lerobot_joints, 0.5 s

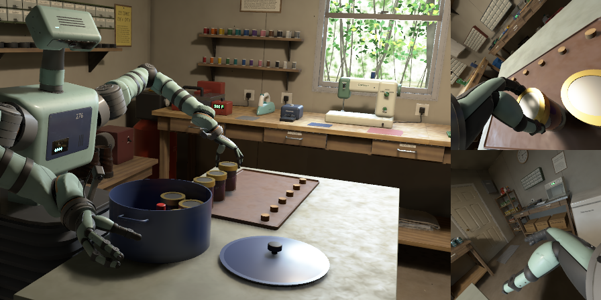R joints 86 94 -103 122 25 -80 -142, 556 -423 208, 92 18 -34, 19 -98 0, 81, tips 13 -10 103, 20 86 105, 5 88 105. L joints 104 120 -123 118 -134 44 -130, 394 527 117, 0 0 -100, -91 -42 0, 65, tips 13 -2 105, 20 -80 106, 5 -80 105. Torso joints 239. Base. Camera 979 -1097 571, -34 91 -23, 93 35 5
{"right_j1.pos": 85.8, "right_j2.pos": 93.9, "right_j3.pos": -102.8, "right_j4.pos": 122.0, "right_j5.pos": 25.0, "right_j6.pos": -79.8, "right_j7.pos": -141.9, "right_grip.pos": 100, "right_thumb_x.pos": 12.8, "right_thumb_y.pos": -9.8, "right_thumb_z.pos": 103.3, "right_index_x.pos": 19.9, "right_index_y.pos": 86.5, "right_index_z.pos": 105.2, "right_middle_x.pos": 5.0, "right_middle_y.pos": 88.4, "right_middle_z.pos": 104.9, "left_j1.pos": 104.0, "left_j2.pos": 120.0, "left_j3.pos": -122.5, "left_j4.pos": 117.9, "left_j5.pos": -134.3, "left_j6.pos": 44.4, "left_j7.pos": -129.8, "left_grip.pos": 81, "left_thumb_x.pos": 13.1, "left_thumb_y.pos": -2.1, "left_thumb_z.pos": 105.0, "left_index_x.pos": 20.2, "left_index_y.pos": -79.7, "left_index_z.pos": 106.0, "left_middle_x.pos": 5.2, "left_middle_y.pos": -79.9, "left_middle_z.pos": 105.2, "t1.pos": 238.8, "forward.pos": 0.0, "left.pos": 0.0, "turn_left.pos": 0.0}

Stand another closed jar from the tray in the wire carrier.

{"right_j1.pos": 85.8, "right_j2.pos": 93.8, "right_j3.pos": -102.9, "right_j4.pos": 121.8, "right_j5.pos": 25.0, "right_j6.pos": -79.7, "right_j7.pos": -141.9, "right_grip.pos": 100, "right_thumb_x.pos": 12.9, "right_thumb_y.pos": -10.7, "right_thumb_z.pos": 103.2, "right_index_x.pos": 19.9, "right_index_y.pos": 88.0, "right_index_z.pos": 104.9, "right_middle_x.pos": 5.0, "right_middle_y.pos": 88.4, "right_middle_z.pos": 104.9, "left_j1.pos": 105.4, "left_j2.pos": 121.3, "left_j3.pos": -99.7, "left_j4.pos": 122.6, "left_j5.pos": -129.6, "left_j6.pos": 74.1, "left_j7.pos": -138.8, "left_grip.pos": 63, "left_thumb_x.pos": 14.8, "left_thumb_y.pos": -37.8, "left_thumb_z.pos": 99.7, "left_index_x.pos": 18.8, "left_index_y.pos": -63.0, "left_index_z.pos": 106.8, "left_middle_x.pos": 5.2, "left_middle_y.pos": -61.7, "left_middle_z.pos": 103.2, "t1.pos": 239.0, "forward.pos": 0.0, "left.pos": -0.1, "turn_left.pos": 0.0}
